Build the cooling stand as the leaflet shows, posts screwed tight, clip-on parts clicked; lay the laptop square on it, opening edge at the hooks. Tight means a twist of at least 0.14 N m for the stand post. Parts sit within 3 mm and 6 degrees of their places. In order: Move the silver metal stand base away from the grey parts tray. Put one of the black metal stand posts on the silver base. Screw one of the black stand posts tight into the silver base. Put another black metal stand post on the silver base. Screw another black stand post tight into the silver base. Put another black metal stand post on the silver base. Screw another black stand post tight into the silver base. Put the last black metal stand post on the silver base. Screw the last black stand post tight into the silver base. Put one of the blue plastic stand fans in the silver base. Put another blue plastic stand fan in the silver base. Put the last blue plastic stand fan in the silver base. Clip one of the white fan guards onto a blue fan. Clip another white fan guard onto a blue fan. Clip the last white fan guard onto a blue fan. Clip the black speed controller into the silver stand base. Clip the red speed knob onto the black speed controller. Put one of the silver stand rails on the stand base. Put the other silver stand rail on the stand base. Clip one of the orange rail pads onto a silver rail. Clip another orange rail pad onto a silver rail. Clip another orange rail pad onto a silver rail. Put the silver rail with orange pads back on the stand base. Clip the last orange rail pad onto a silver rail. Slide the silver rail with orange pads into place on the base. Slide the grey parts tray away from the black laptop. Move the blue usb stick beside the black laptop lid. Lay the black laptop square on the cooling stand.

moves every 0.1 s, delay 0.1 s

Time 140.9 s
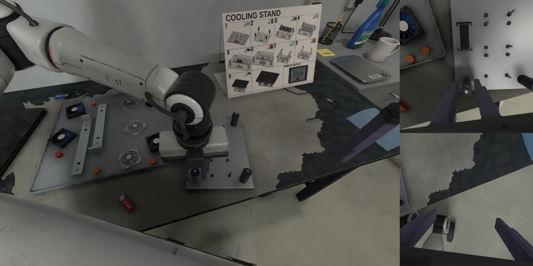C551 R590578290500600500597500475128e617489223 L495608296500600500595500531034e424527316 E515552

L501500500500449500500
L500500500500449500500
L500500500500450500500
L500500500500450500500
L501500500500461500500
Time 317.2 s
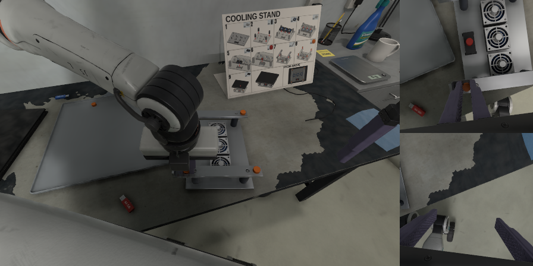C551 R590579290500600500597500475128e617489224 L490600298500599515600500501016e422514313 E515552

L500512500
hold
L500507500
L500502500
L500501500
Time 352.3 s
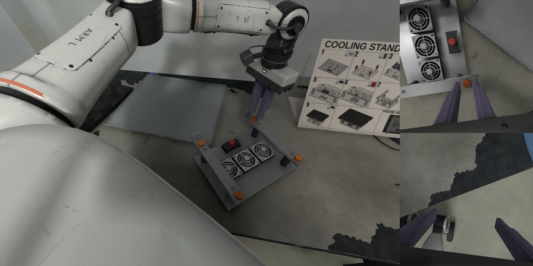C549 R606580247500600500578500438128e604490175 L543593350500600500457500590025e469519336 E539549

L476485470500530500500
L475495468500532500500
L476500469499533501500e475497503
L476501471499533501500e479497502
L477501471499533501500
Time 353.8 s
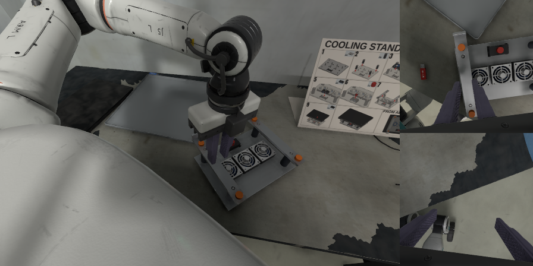C549 R606580247500600500578500438128e604490175 L509592307500600500587500550025e441518338 E539549

hold
hold
L500500500500500500519
hold
hold
hold
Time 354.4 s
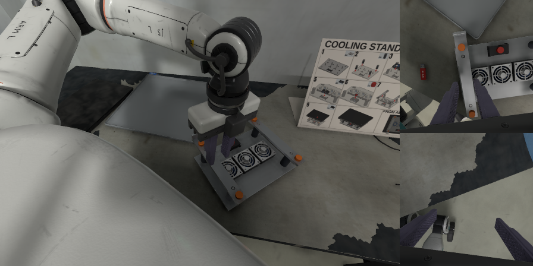C549 R606580247500600500578500438128e604490175 L509592307500600500587500550044e441518338 E539549

L501501500
L501511500
L500523500499499500500
L500526500
L500522500
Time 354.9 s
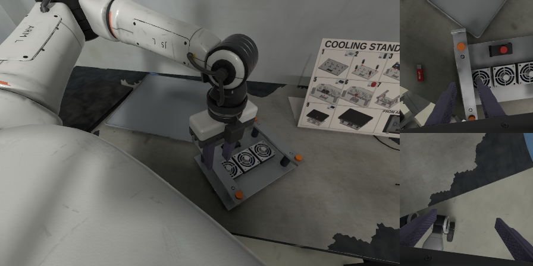C549 R606580247500600500578500438128e604490175 L510600307500600499586501551044e442522339 E539549

L501512500
L500504500
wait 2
L500500500500500500460
L500500500500500500460
L500500500500500500460
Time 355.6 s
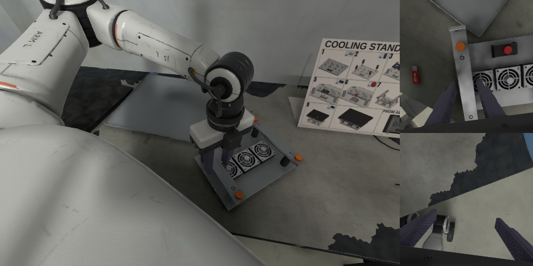C549 R606580247500600500578500438128e604490175 L510603307500600499586500551044e443524339 E539549

L500500500500500500462
hold
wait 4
L502500499
L504500497500499500500
L508500495500497500500
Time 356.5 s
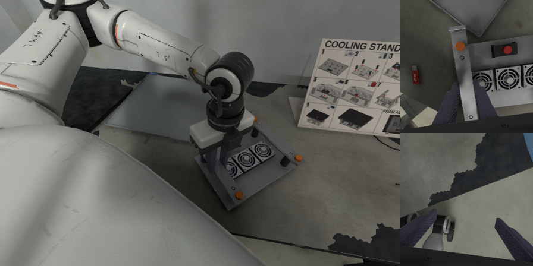C549 R607580247500600500578500438128e604490175 L510603307499600499586501551029e443524339 E539549

L513500491501495499500
L517500489501494499500e522494499
L519500488500495499500
L522500487500495499500
L524500486500494498500
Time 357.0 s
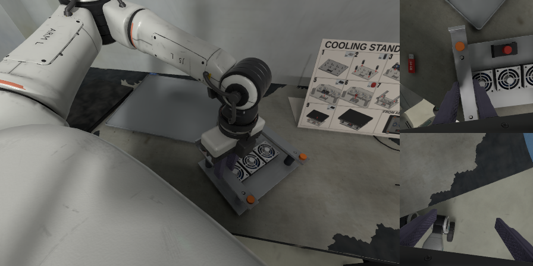C549 R607580247500600500578500438128e604490175 L516603303498600500580501560029e455522339 E539549

L526500486500494498500
L526500486499494498500
L526500486500494498500
L525500486500495498500
L524500487500496498500
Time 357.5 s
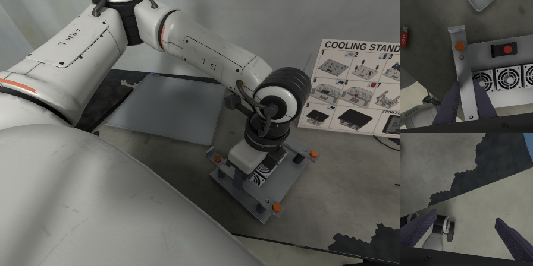C549 R607580247500600500578500438128e604490175 L528603296499600500570501572029e469522336 E539549

L523500488500496498500
L520500489499497498500
L517500491499498498500e514498494
L514500493500499498500
L511500496
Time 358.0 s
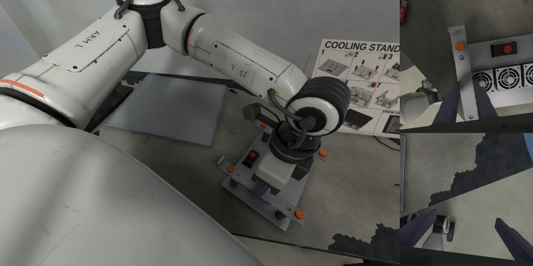C549 R607580247500600500578500438128e604490175 L536604290498600500562501579029e478521333 E539549

L508500498
hold
hold
L503500499500501499500
L501500500500500500500
hold
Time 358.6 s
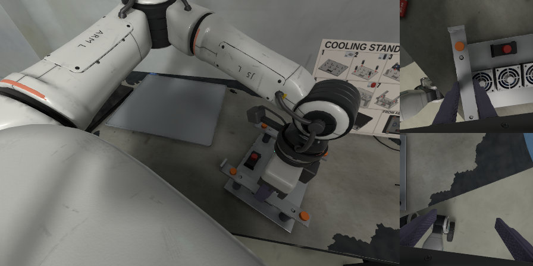C549 R607580247500600500578500438128e604490175 L537604290498600500561501579029e478521333 E539549

hold
L501500500500500500511
hold
hold
hold
L500498500
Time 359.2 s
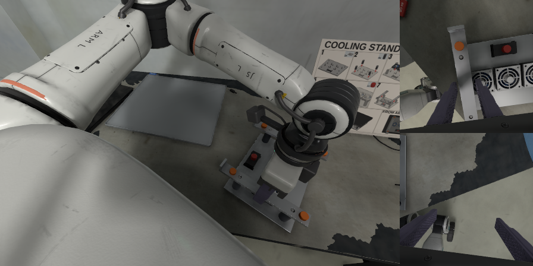C549 R606580247500600500578500438128e604490175 L537604290498600500561501579040e478521333 E539549

L500485500
L498472501
L491469510500499500500
L482474522500497500500
L473485532500495500500
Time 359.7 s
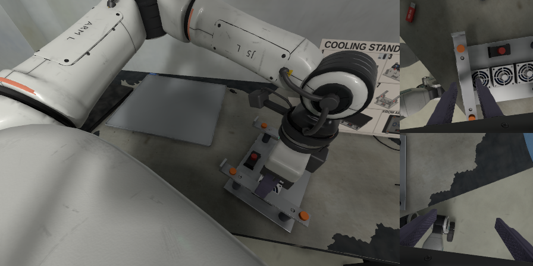C549 R606580247500600500578500438128e604490175 L534592293499600500560501580040e470515334 E539549

L467495538500493500500
L465500541500492500500e449503508
L464501542500491500500
L463500541500490501500
L462500540501490501500
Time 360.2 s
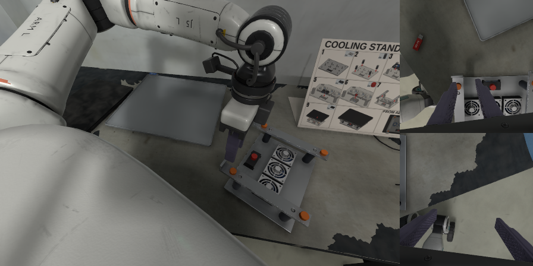C549 R606580247500600500578500438128e604490175 L515589315500600499547501588040e441518338 E539549

L461500538501490500500
L460500537500491500500
L459503535501492501500e456508488
L461509532501492501500
L470524524500493501500
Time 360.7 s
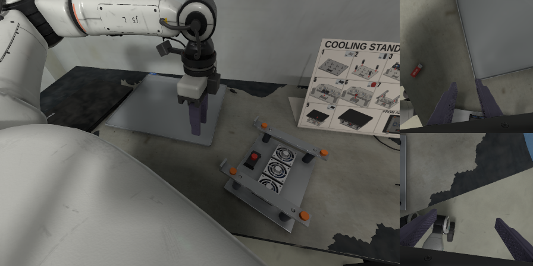C549 R606580247500600500578500438128e604490175 L493590335500600500531500595040e416524332 E539549

L480539516500495501500
L491537507501497500500
L498527501
L500514500
hold
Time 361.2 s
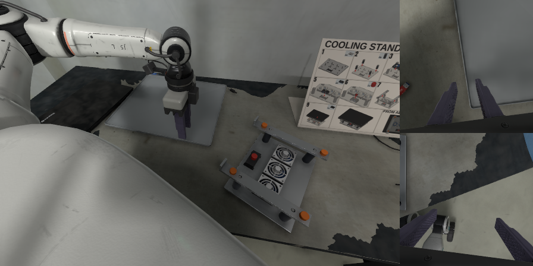C549 R606580247500600500578500438128e604490175 L486607341500600500524500597040e412530331 E539549

hold
hold
L500510500500500500484
L501521499
L501524499
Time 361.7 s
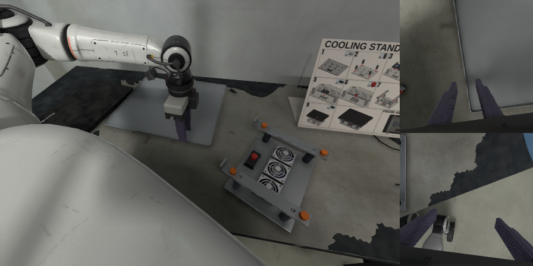C549 R606580247500600500578500438128e604490175 L486612341500600500524500597040e412532332 E539549

L500519500
L500511500
hold
hold
hold
hold
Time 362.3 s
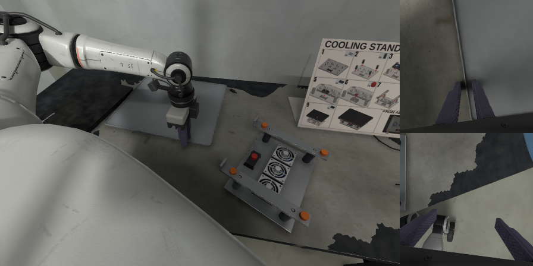C549 R606580247500600500578500438128e604490175 L486617341500600500524500597024e413533332 E539549

hold
L500500500500500500476
hold
hold
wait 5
L500500496
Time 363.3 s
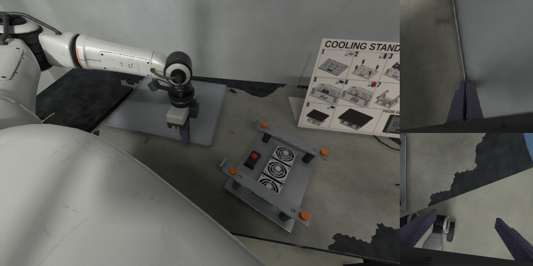C549 R606580247500600500578500438128e604490175 L486617341500600500524500597002e413533332 E539549

L500500488e501497500
L499500481
L499500479
L500500479
L502500479
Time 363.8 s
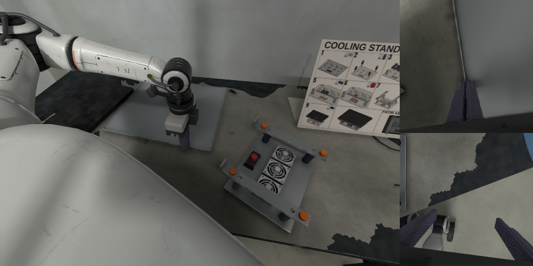C549 R606580247500600500578500438128e604490175 L486618333500600501524499597002e413533332 E539549

L505500479499499500500
L507500480499498500500
L510500482500498500500
L512500483500498500500
L513500484500498500500
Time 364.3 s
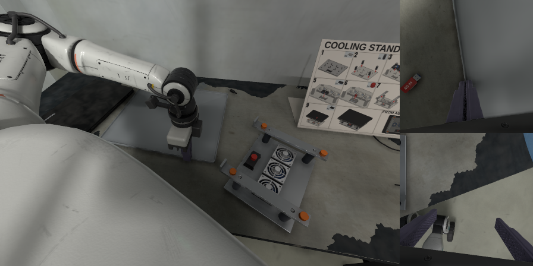C549 R606580247500600500578500438128e604490175 L490618322500600501521499598002e418533334 E539549

L514500485499498500500e520495507
L514500487499498500500
L513500489
L509500492
L504500497
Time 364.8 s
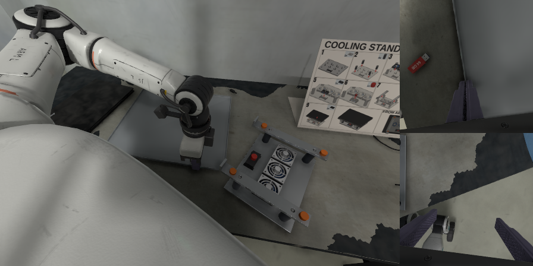C549 R606580247500600500578500438128e604490175 L497617315500600500517500599002e428532338 E539549

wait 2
L500500500500500500540
L500500500500500500540
L501500500500500500540
L501500500500501500540
L500500500500501500540
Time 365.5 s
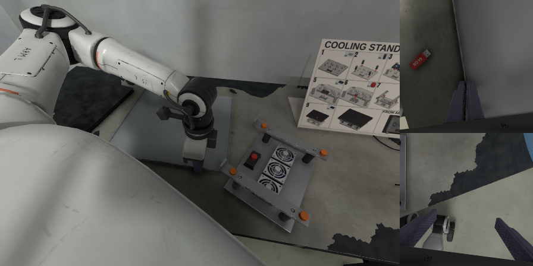C549 R606580247500600500578500438128e604490175 L497617314500600500517500598026e428532338 E539549

L499500500500500500535
hold
hold
hold
hold
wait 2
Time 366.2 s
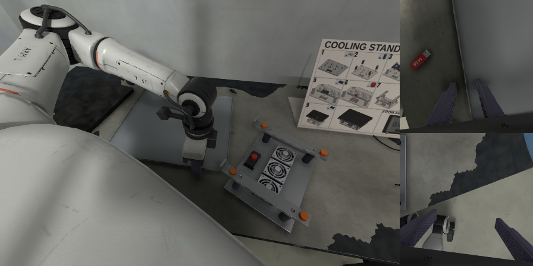C549 R606580247500600500578500438128e604490175 L497617314500600500518500598048e428532338 E539549

hold
hold
L500494500
L500482500
L500470500
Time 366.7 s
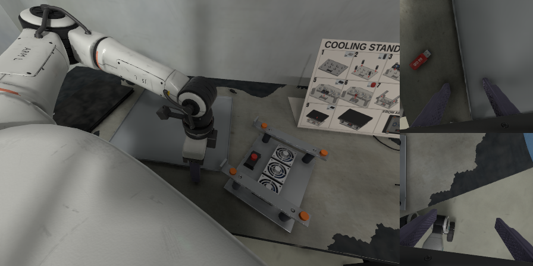C549 R606580247500600500578500438128e604490175 L497615314500600500518500598072e427530337 E539549

L500460500
L500455500
L500455500e498480496
L500462500
L500472500
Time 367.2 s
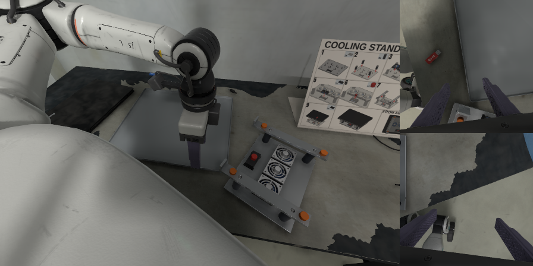C549 R606580247500600500578500438128e604490175 L497592314501600500518500598072e425521335 E539549

L501484500
L501494500
L500499500
hold
hold
B500500498
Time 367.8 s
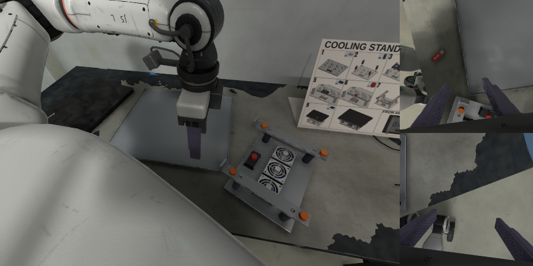C549 R606580247500600500578500438128e604490175 L497586314500600500518500598072e425520335 E539549

B500500491
B499500482
B498500473
R500500499 B498500464
B498500455
